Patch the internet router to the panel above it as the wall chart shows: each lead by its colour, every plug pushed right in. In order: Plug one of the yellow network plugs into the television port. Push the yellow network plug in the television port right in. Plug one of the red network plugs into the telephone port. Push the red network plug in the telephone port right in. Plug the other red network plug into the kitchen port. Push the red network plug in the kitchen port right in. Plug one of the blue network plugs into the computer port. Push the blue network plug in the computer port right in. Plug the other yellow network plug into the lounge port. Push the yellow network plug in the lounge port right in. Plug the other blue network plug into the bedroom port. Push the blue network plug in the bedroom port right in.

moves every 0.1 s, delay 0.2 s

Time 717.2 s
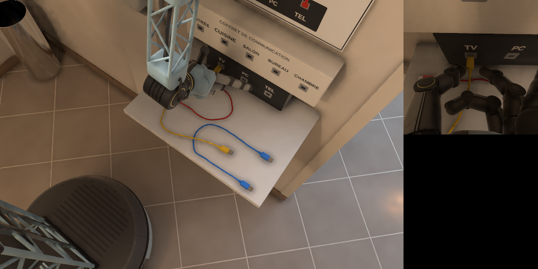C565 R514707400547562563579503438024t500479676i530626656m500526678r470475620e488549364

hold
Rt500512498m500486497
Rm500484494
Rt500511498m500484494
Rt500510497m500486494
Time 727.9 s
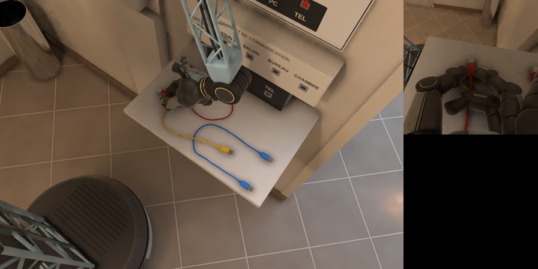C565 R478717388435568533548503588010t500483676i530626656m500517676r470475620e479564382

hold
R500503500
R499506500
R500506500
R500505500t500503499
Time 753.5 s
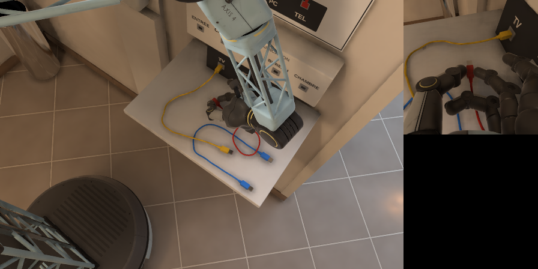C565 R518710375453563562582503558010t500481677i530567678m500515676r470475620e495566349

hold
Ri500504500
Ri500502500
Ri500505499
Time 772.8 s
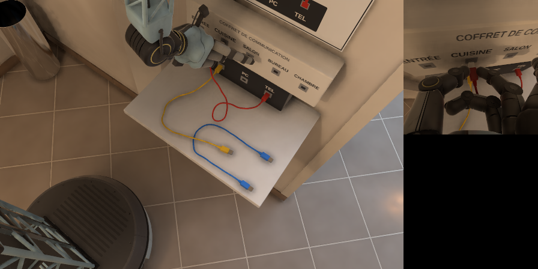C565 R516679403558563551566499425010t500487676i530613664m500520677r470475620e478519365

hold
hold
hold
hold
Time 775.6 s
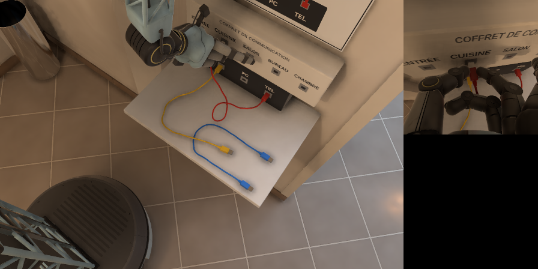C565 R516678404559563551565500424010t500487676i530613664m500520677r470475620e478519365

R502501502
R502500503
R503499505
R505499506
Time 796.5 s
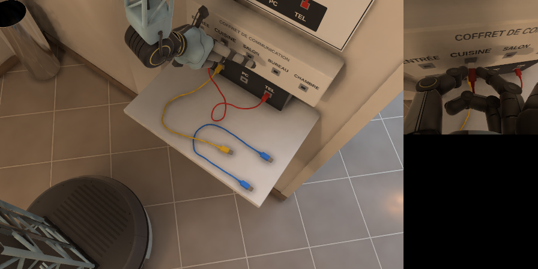C565 R515679403558563551566500425010t500484674i530626655m500518677r470474620e478519364

R502497500492494508500
R501498500495496506500
hold
hold
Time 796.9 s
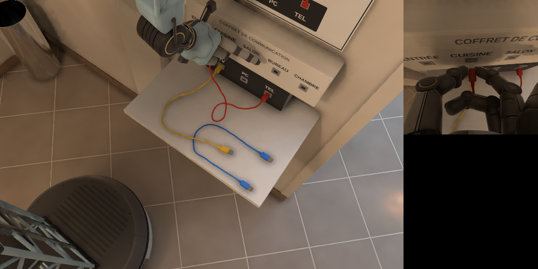C565 R516678403546574548572500431010t500484674i530626655m500518677r470475620e476511360

R500500500
hold
hold
hold
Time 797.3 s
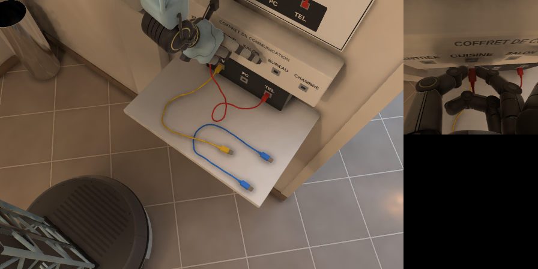C565 R516678403545575548573500432010t500484674i530626655m500518677r470475620e476511360

hold
hold
hold
hold
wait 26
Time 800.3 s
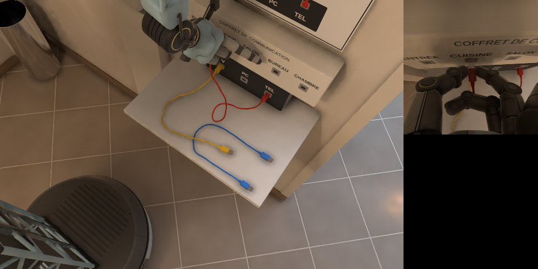C565 R516678403545575548573500432010t500484674i530626655m500518677r470475620e476511360

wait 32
R495504490500496500500
R491508481501492499500
R493514476503487499500e523518471
R496519477504483499500e527524465
R498522478505482499500e528529461
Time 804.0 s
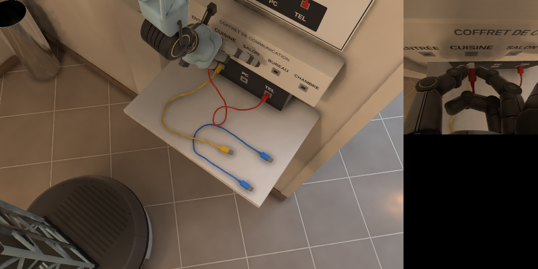C565 R514680398542574552578500438010t500484675i530626655m500518677r470474620e481515353

R500523480505482499500e526529462
R500523481505482500500e523530464
R501524482505481500500
R502525482504481500500
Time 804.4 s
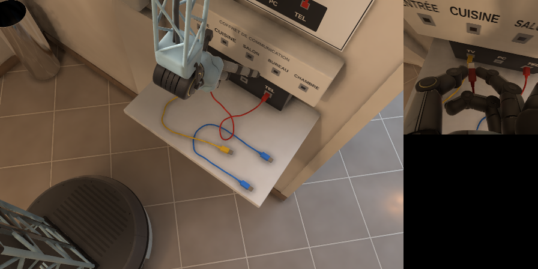C565 R512690390528570566592501460010t500484675i530626655m500518677r470474620e492527338

R502525482504482501500
R502526483504482501500
R503527485504483501500
R503525489504485501500
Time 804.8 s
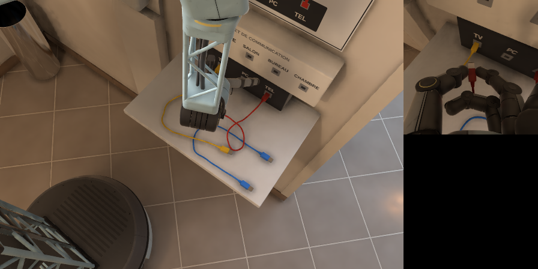C565 R512700382508566575599503486010t500484675i530626655m500518677r470474620e498542328

R502521493503489501500
R500512497
R500504499500499500500
hold
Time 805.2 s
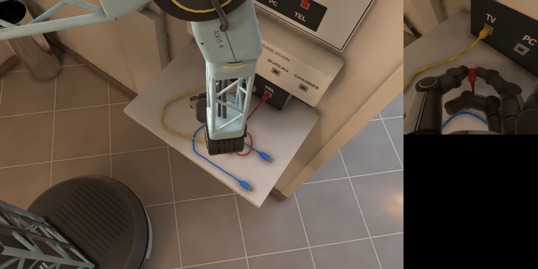C565 R513710378493562578600504506010t500484675i530626655m500518677r470475620e500553327

hold
R500509500
R500517500
R500515500
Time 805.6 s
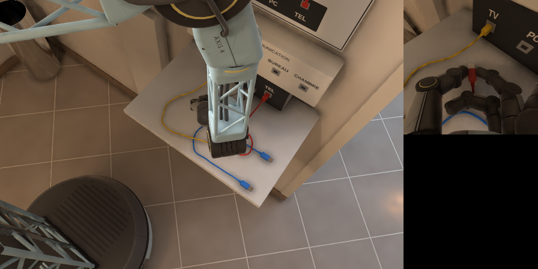C565 R513711378493562578600504507010t500484675i530626655m500518677r470474620e500555327

R500508500
R500503500
hold
R500500500
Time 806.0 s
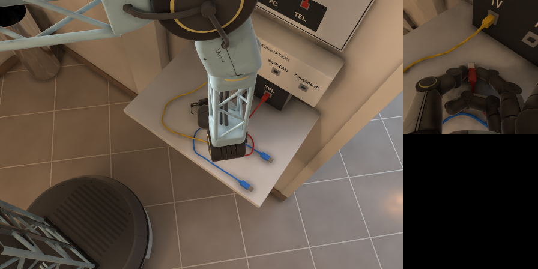C565 R513716378492562578600504507010t500484675i530626655m500518677r470474620e500559327

hold
Rt500494500m500503500
Rt500495499m500504500
Rt500496498
Rt500494499
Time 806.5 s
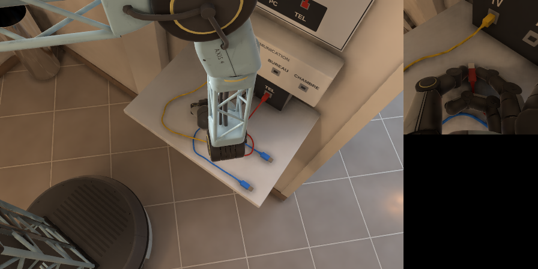C565 R513717378493562578600504506013t500482675i530626655m500519677r470474620e500559327

Rt500495501m500499500
hold
hold
Rt500499501
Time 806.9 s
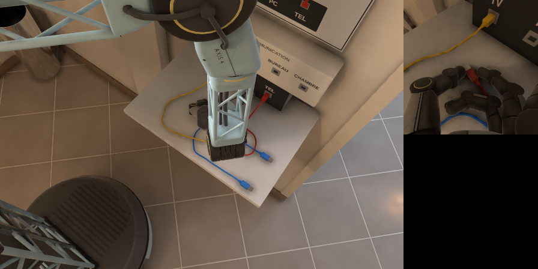C565 R513717378493562578600504506021t500477674i530626655m500522677r470474620e500559327

hold
hold
Ri500493506
hold
Ri500493506
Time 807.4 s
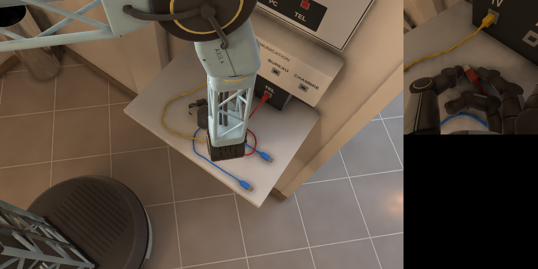C565 R513717378493562578600504506022t500475675i530626655m500521677r470474620e500559327

Ri500493505
Ri500493505
Ri500493505
Ri500492505
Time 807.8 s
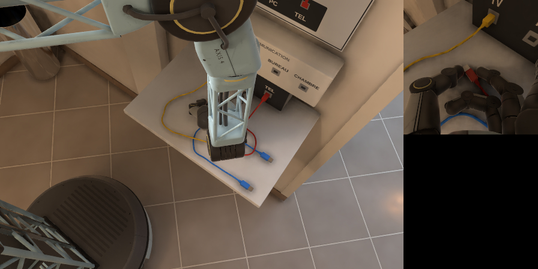C565 R513717378493562578600504506022t500475675i530617663m500521677r470474620e500559327

Ri500492505
Ri500492504
Ri500492504
Ri500492504
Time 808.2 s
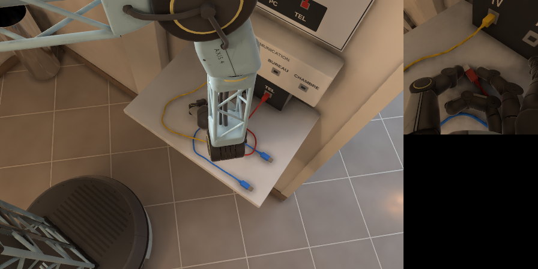C565 R513717378493562578600504506022t500475675i530608669m500521677r470474620e500559327

Ri500492504
R500499500500499500500i500487505
R500496499500495500500i500489504
R501492499500492500500t500499500i500490503
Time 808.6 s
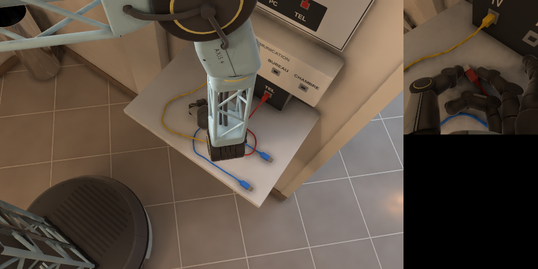C565 R513717378492562578600504507022t500475675i530598673m500521677r470474620e500559327

R503490499500488500500i500492502m500500501
R505490498500485500500t500499501i500493502
R505491497500484500500t500499501i500493501
R505492496500484500500i500494500
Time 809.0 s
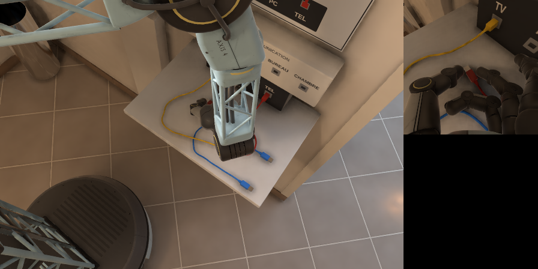C565 R513713377482562576598503521023t500474675i530586677m500521678r470474620e499558332

R506494495500484500500i500496500
R508495494500484500500i500498500
R510495492500484501500
R513495489500485501500
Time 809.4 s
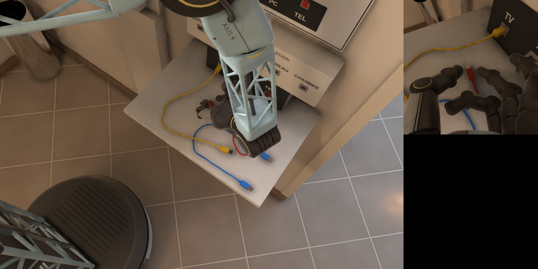C565 R515710375464562570590503543023t500474676i530579678m500521678r470474620e498560337

R514496486500490500500e501509497
R515497485
R509499489
hold
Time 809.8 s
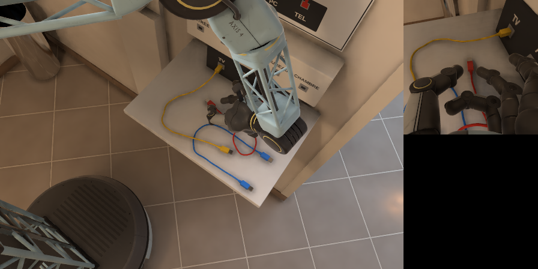C565 R521708370453562562581503559023t500474676i530579678m500521678r470474620e499564337

R500500501500500500500
hold
R499501502
R490505513500499500500
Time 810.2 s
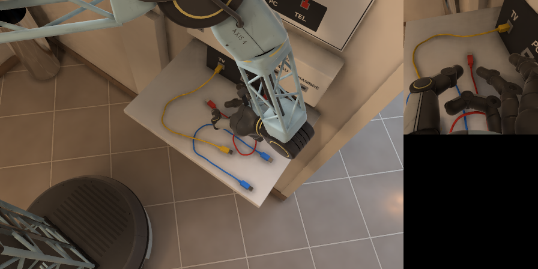C565 R522708368452562562581503559023t500474676i530579678m500521678r470474620e499564337

R482510524500498500500
R484516523500498500500
R490519513500498500500
R496516504e500514499
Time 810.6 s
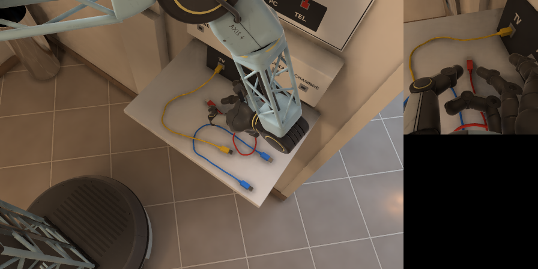C565 R517711375451562561580504560023t500474676i530579678m500521678r470475620e498567342

R499512501
R500506500
hold
hold
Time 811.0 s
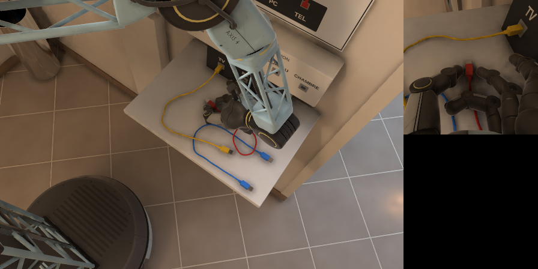C565 R516717377450562561579503561023t500474676i530579678m500520678r470474620e498572341

R499499500499499500500
R498497500499498500500t500499499
R498498501
R499500500t500499500
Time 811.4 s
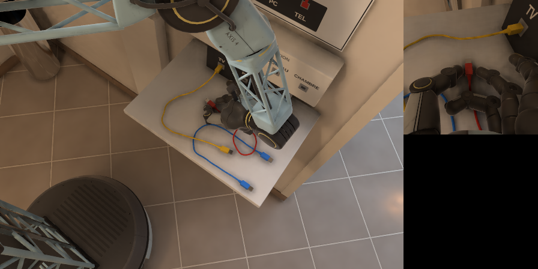C565 R516717377450562560578504562023t500474676i530579678m500521678r470475620e497571342

R499501500
hold
Rt500501500
R500500500
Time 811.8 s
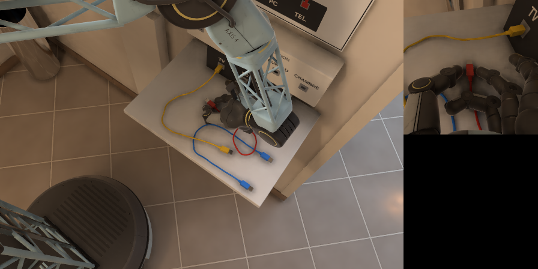C565 R515717377449562559578504563025t500472676i530579678m500521678r470475620e497571343

Rt500502501m500498500
Rt500502501m500495498
Rt500502501
Rt500502501m500495498
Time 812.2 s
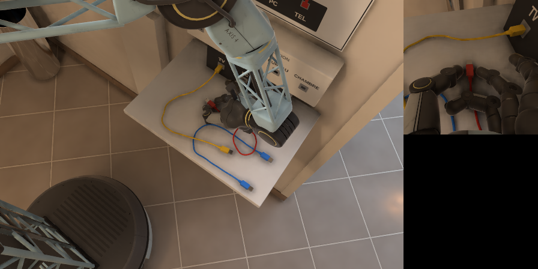C565 R515717377449562559578504563022t500474676i530579678m500519678r470475620e497571343

Rt500503500m500495498
Rt500504500m500495498
Rt500504500m500495498
Rt500504500m500495498
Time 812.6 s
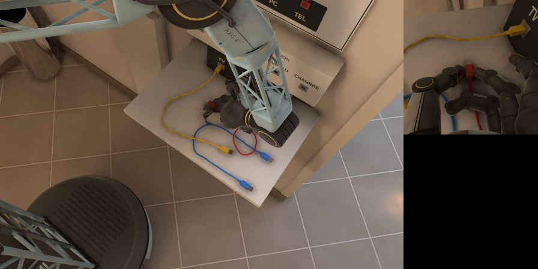C565 R515717377449562559578504563014t500476677i530579678m500513675r470474620e497571343

Rt500504500
hold
Rt500505499
Rt500507498
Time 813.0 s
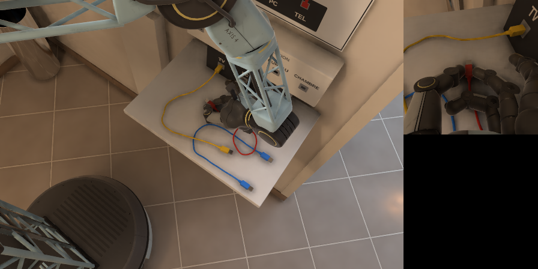C565 R515717377449562559578504563011t500478678i530579678m500513675r470474620e497571343

hold
Rt500508497
Rt500508497
Rt500508497
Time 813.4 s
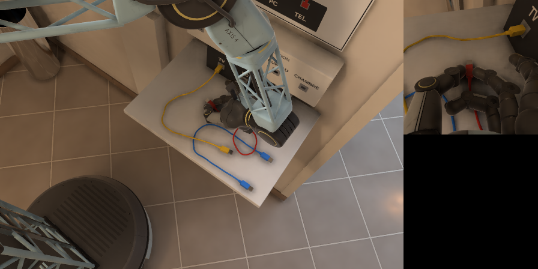C565 R515717377449562559578504563010t500479677i530579678m500513675r470474620e497571343

hold
hold
hold
hold
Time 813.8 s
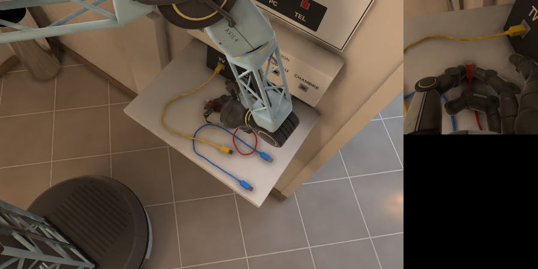C565 R515717377449562559578504563010t500480677i530579678m500514675r470475620e497571343

hold
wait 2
R500503500
R500506500
R500506500
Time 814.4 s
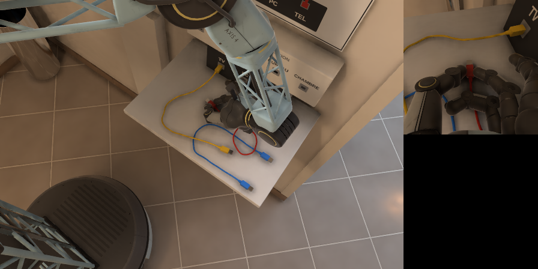C565 R515717377449562559578504563010t500481677i530579678m500514675r470474620e497571343

Rt500504499
R500500500
R498494498
R491484489
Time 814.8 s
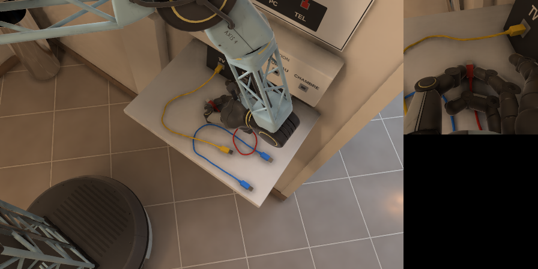C565 R515717377449562559578505563011t500480677i530579678m500514675r470475620e497572343

R486477481
R490483485
R496493495
hold
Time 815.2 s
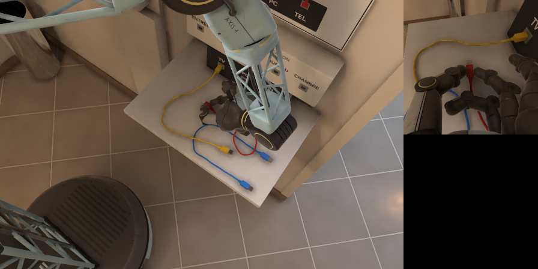C565 R511710371450563560578503562011t500480677i530579678m500514675r470474620e498562342

hold
hold
Ri500498501
Ri500505499
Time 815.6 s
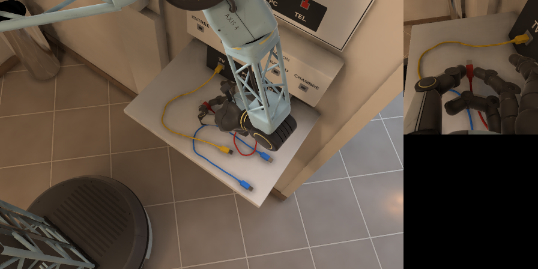C565 R511710372449562559578504563011t500480677i530579678m500514675r470474620e497562342

hold
hold
Ri500505499
Ri500505499
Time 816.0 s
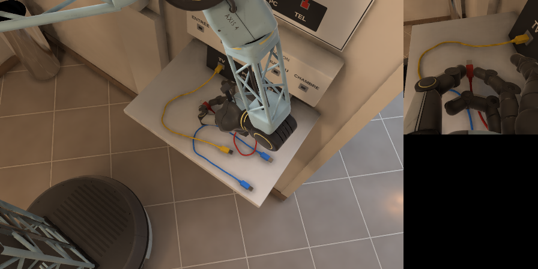C565 R511710372449562559578504563011t500480677i530583677m500514675r470474620e497562342

Ri500505499
Ri500505498
Ri500505498
hold
hold
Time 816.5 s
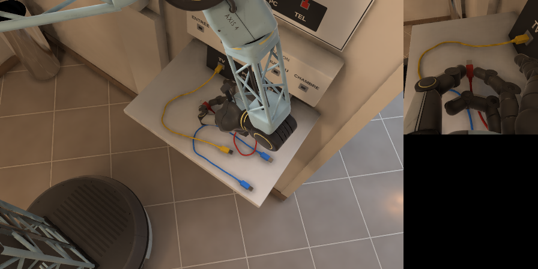C565 R511710372449562559578504563011t500480677i530590675m500514675r470474620e497562342

R499495500500505500500
R497490501500510500500e502483489
R496488502500514500500e502478486
R495490504500517500500e502479485
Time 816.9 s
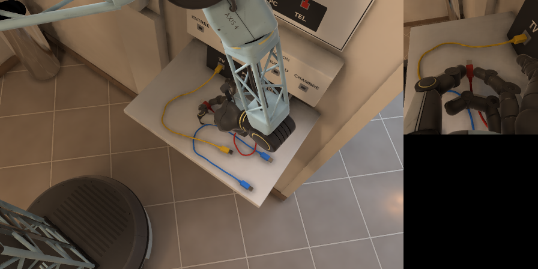C565 R511708372454562563582504557011t500480677i530592675m500514675r470475620e498559340

R497492507500518500500e501480487
R497494507499518500500e501483487
R497495508499518500500
R497495510500518500500
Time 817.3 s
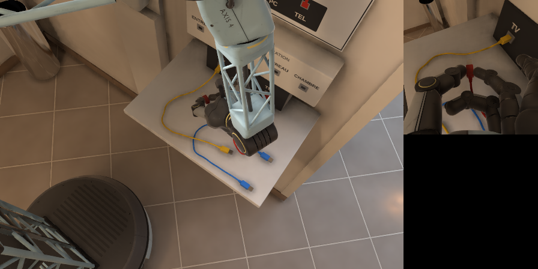C565 R510704375471563572594504534011t500480677i530592675m500514675r470475620e498550334

R497496511500518501500
R499496511500519501500
R499496512500519500500
R499496512500518500500
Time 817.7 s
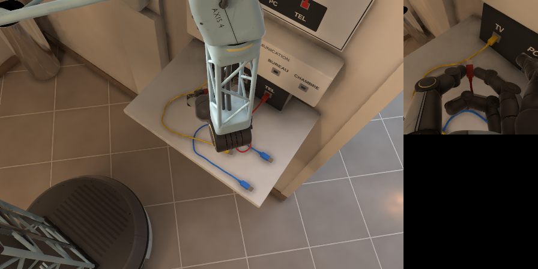C565 R510703380491563577600506507011t500480677i530592675m500514675r470474620e498545329

R500496513499518500500
R500496515499519500500
R500496516500519500500
R500497515500518500500
